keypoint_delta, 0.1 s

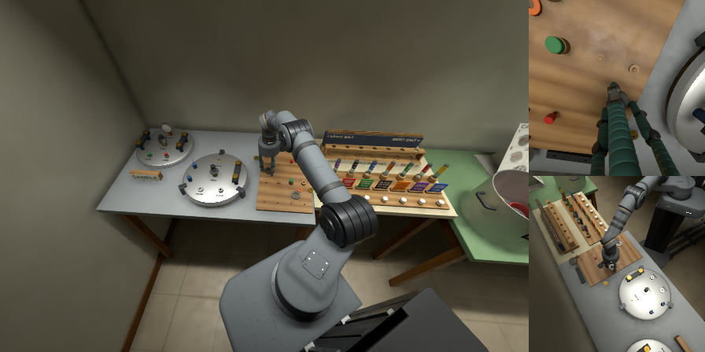R 23 808 695, 1 100 0, -56 0 -83, 52. Base. Head -28 51. Camera 835, 0 78 63, 100 0 0

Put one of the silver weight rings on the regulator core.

R500500500495499493505499507 B500500500
